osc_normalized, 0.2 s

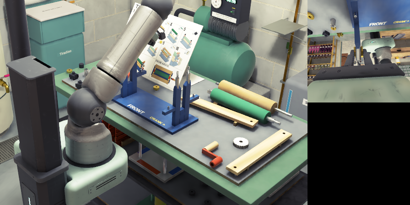R 428 240 190, -71 0 -71, 0 -100 -1, 26. Base. Camera -645 -963 904, 62 61 -50, 71 -70 2

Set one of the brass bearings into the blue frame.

[0.001, 0.002, -0.035, 0.000, 0.000, 0.000, 1.00, 0.000, 0.000, 0.000]
